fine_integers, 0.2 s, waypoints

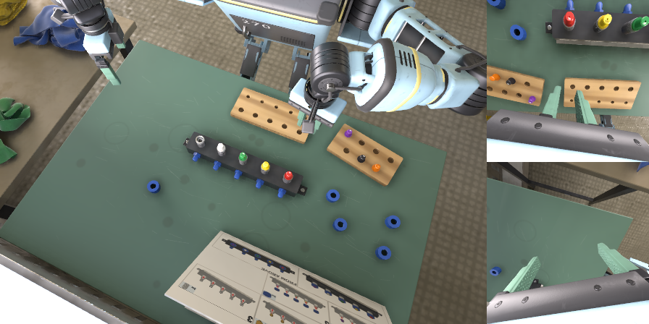R 421 -335 992, 0 0 -100, -93 -37 0, 110. L 432 184 967, 1 0 -100, -27 -96 0, 28. Base. Camera 819 156 1628, -34 -13 -93, -32 95 -1
42077,-33457,99154,-25927,17671,15,11000,43194,18374,96726,-31093,4353,-110,2778,0,0,0

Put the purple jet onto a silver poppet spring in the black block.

42059,-33435,99093,-25936,17676,7,11000,40436,23206,95778,-31203,3566,17,2778,-80,12,1
